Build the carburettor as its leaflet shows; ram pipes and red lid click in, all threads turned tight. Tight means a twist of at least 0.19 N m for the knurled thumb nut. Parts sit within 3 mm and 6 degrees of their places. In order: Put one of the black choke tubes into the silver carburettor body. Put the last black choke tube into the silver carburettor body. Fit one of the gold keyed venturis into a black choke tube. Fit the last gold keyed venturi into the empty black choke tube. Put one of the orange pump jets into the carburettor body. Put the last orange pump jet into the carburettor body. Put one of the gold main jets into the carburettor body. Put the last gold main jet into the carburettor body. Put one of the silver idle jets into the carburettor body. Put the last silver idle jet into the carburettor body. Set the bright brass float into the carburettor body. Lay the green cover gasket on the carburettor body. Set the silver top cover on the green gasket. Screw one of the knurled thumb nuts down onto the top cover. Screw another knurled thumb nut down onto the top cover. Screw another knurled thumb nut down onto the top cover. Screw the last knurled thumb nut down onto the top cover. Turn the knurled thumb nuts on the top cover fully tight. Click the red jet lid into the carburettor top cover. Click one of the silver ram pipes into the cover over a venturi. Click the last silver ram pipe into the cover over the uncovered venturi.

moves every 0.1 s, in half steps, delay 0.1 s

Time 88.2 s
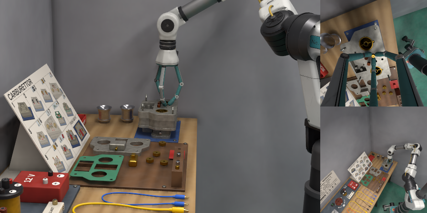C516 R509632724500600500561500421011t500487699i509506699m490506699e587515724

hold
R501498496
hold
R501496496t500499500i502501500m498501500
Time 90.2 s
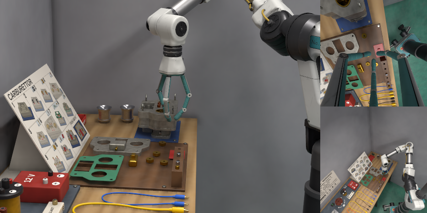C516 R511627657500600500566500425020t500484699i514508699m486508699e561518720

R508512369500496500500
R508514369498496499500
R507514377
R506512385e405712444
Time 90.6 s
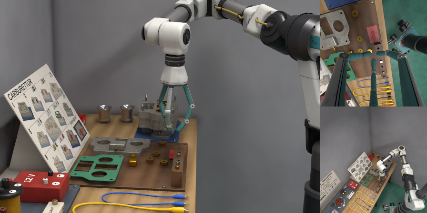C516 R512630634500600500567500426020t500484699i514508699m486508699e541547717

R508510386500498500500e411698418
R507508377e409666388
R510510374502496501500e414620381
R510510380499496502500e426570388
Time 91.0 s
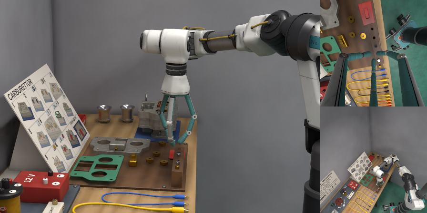C516 R513632614501600500568499427020t500484699i514508699m486508699e524579699

R510514403499496502500e445526418
R507522434e466502453
R504522465e485490484
R503514486
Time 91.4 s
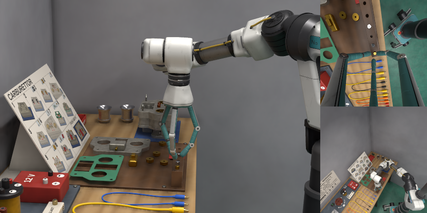C516 R513636600500600500569500428020t500484699i514508699m486508699e515583686

R503504497
hold
hold
hold
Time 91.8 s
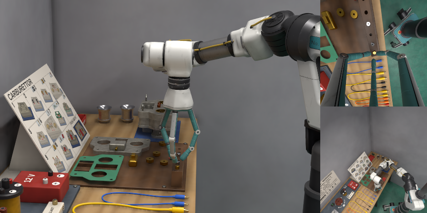C516 R513637600500600500569500428020t500484699i514508699m486508699e515582686

hold
hold
R504498499
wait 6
R504510499
R506522500
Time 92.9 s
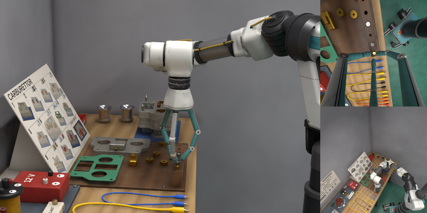C516 R514637600500600500569500428020t500484699i514508699m486508699e515582686

R508530501
R506528500t500501500i498499500m502499500
R506520500t500503500i496498500m504498500
R503510499
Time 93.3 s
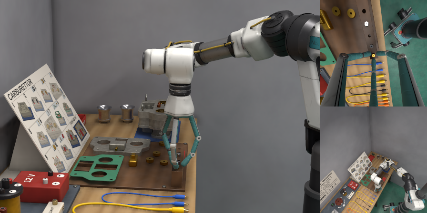C516 R515642600500600500569500428016t500486699i513508699m487507699e516584687

R503502499t500503500i496498500m504498500
Rt500503500i496498500m503498500
Ri496498500m504498500
Rt500499500i501500500m499500500
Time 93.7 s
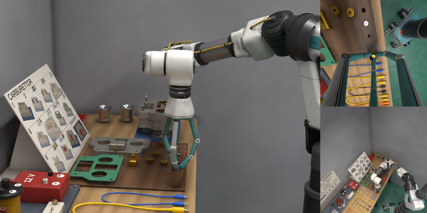C516 R515643600500600500569500428009t500488699i509506700m491506700e517584687

Rt500503499i494496498m506496498
R503496499t500509497i488493495m512493495
R503480499t500513495i483490492m517490492
R503458499i484491493
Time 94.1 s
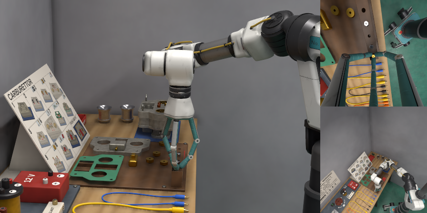C516 R515642600500600500569500428007t500489698i508505699m492505699e516584687

R503434499m516491493
R504422501t500511496e487462500
R503426510e491450512
R501438526e504446529
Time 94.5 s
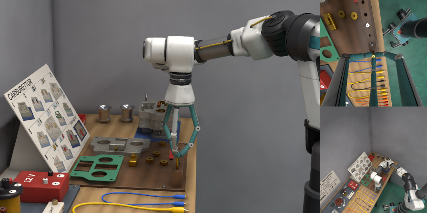C516 R514630601500600500569500428006t500490698i508505699m492505699e514579687

R500458558e533444567
R497472589500498500500e563432602
R497480614
R498484623
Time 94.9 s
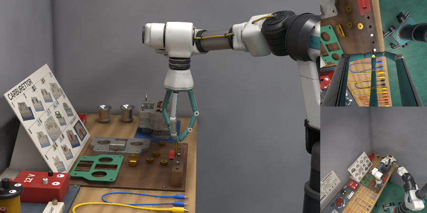C516 R514625614500600500570500428006t500490698i508505699m492505699e522568701

R496484626
R494486626
R494486626503498499500
R495486624
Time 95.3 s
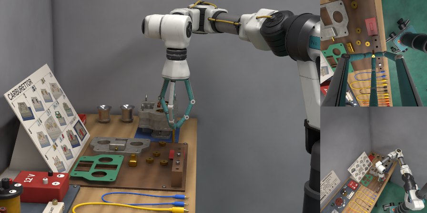C516 R512622637500600500570500429006t500490698i508505699m492505699e544546719

R494486626
R494484626
R494484628499500502500
R496486626
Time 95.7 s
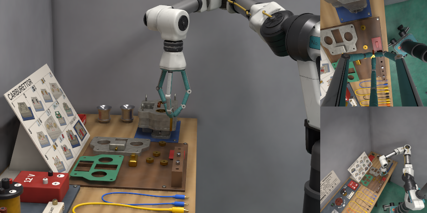C516 R511620659501600500571500429006t500490698i508505699m492505699e567527725

R494486626
R494486626502498501500
R494486628
R496488628e565490503
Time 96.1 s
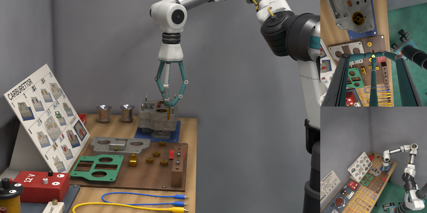C516 R510618682500600500571500430006t500490698i508505699m492505699e583519725

R496488626e554502505
R495490624
R495492618
R495494607502498501500
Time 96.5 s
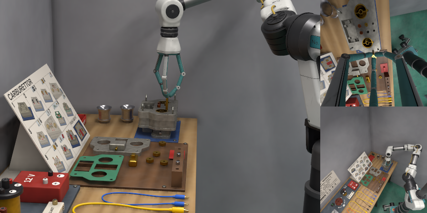C516 R509617704500600500571500430006t500490698i508505699m492505699e592519726

R496502581
R497508554
R499508527
hold
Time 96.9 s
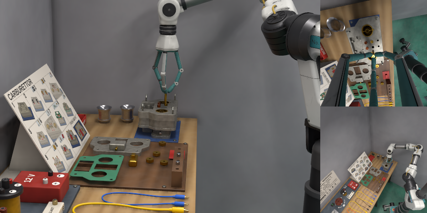C516 R508618716500600500572500430006t500490698i508505699m492505699e594519726

hold
hold
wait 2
R499498496
hold
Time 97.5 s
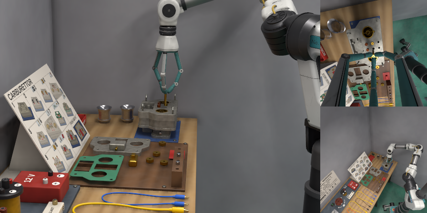C516 R508618717500600500572500430006t500490698i508505699m492505699e594519726

hold
hold
Ri483492492m515490493
hold
hold
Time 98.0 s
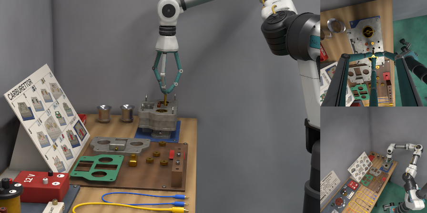C516 R508618716500600500572500430006t500490698i508505699m492505699e594519726

R501498504499500497500i484491493m516491493
R503500510497500497500
R503504510
R502506505
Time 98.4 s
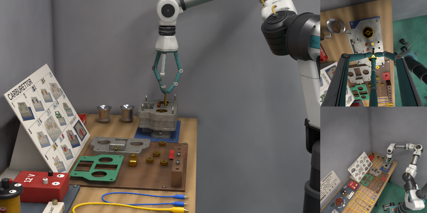C516 R508619717501600499572499430006t500490698i507505698m492504699e593520726

R502512501
R501516498
R501514496
hold
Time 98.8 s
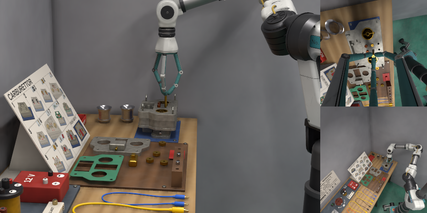C516 R508621718501600499572498430006t500490698i507505698m492504699e593520726

hold
hold
R501510498
R501522498e487520506
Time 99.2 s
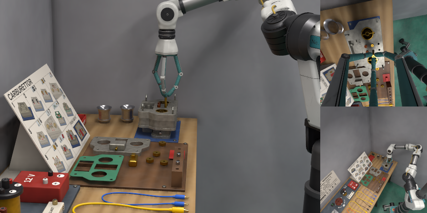C516 R508622718501600499572498430006t500490698i507505698m492504699e593520726

R501534498
R501538498
R503538499
R501534498t500508497i489493495m513494495
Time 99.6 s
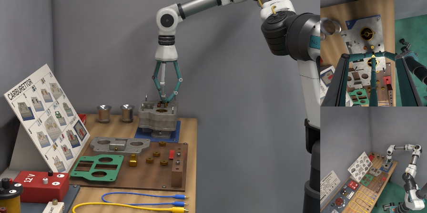C516 R508629718501600499572498430006t500490698i507505698m492504699e591523727

R501522498t500503499i496498498m504498498
R501510498t500499500i500501500m499500500
Rt500499500i500501500m499500500
Rt500498500i501500500m499500500
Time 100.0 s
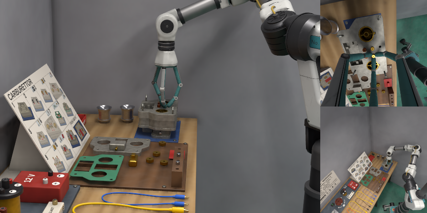C516 R508632718501600499572498430010t500488698i509506699m490505699e590524727

hold
hold
hold
R501480492i501501500m498501500
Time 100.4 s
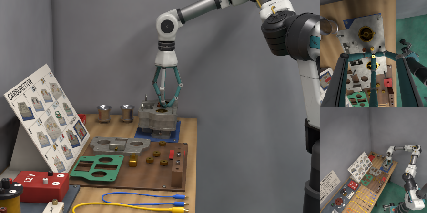C516 R508632718501600499572498430011t500487698i510506699m490505699e590524727

R502464482
R505454457500502500500
R507456428t500499500i503501500m498501500e499492497
R508464407500502500500t500498501i503501500m498501500e491492497
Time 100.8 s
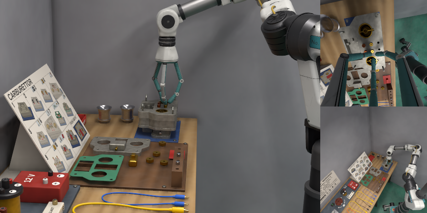C516 R509626712501600499571499430014t500487698i511507699m488507699e591521727

R508472396500502500500t500498501m498501500e484498498
R509484401500504500500t500498501
R509494405
R509506399
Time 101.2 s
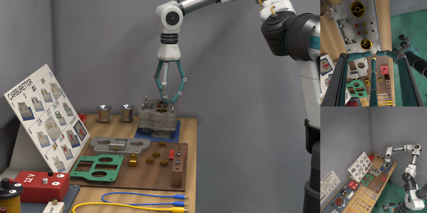C516 R510623695501600500570499429019t500484699i513508699m486508699e588520726

R510512385500502500500
R512516374500504500500e434524501
R511518370e425534502
R512518368500504500500e415542501
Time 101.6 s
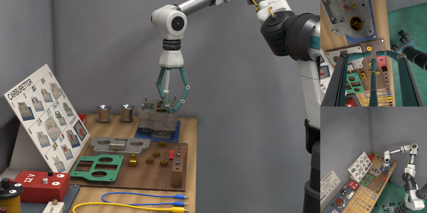C516 R512626674501600500569499427019t500484699i514508699m486508699e577523726

R512518368500504500500e402552494
R513518366499504502500e396564487
R512518368497504501500e391582479
R514518369498504499500
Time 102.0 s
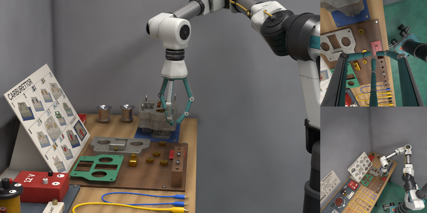C516 R513629651500600500567500426019t500484699i514508699m486508699e559534724

R513518371500504500500
R512518379500504500500
R512516392
R510520421
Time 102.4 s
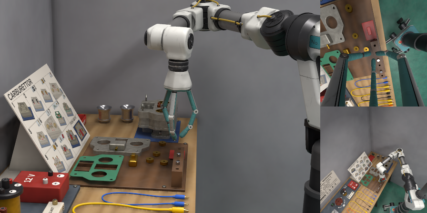C516 R515633630500600500565500424019t500484699i514508699m486508699e537554715

R508526450499502502500
R504520476
R505510491
R503500497500500500500
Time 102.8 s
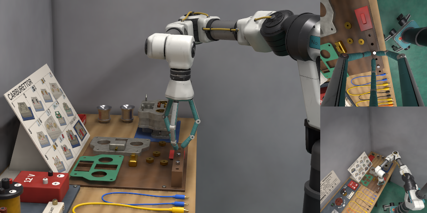C516 R516636624500600500565500424019t500484699i514508699m486508699e532561710

hold
R503498499
hold
hold
R504498499
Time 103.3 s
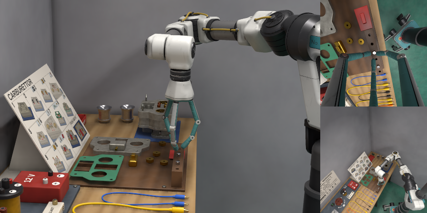C516 R516637624500600500565500424019t500484699i514508699m486508699e531561710

R506498500
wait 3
R503498499
hold
hold
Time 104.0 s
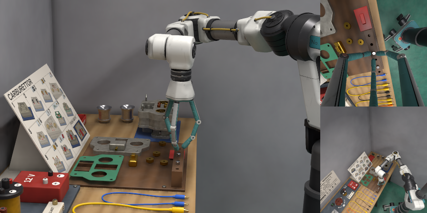C516 R516637624500600500565500424019t500484699i514508699m486508699e532561711

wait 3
R503510499
R504522499
R505530498
R505528498t500503500i499499500m502499500
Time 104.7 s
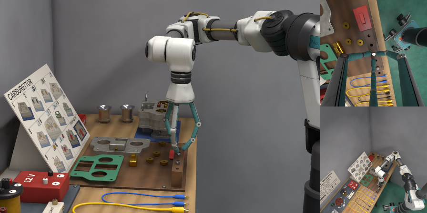C516 R516640624500600500565500424019t500484699i514508699m486508699e532561711

R505518498t500505500i497498500m504498500
R503510499t500505500
R503502499t500505500i497498500m504498500
Rt500505500i497498500m504498500
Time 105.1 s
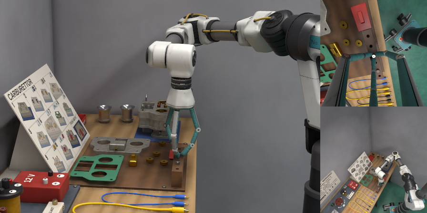C516 R516643624500600500565500424010t500489700i511506699m490506699e532562711

Rt500501500i496498500m500501500
Rt500503499i496498499m504498499
Rt500508497i490495496m510494496
R503496499t500510496i489494495m513492495
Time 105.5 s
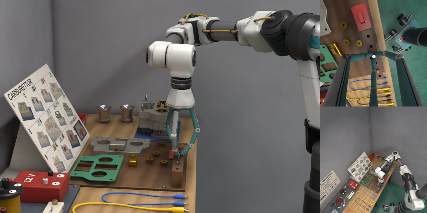C516 R516643624500600500565500424008t500491700i509505699m491506699e532562710

R503476499
R504456501
R504446512i489493495
R504450531t500509497m512492495
